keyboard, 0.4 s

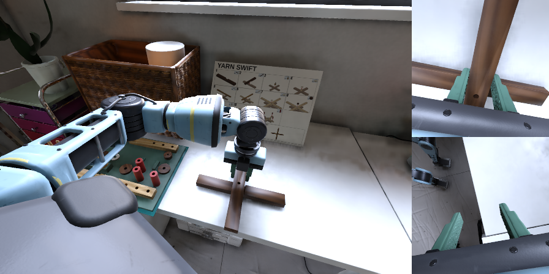R 426 346 105, -33 94 10, 29 0 96, 62. L 112 465 339, 0 100 0, 96 0 -28, 36. Base. Head 39 41. Camera 510, 0 66 75, 100 0 0

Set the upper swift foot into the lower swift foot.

L> d3 f11 s1 x35
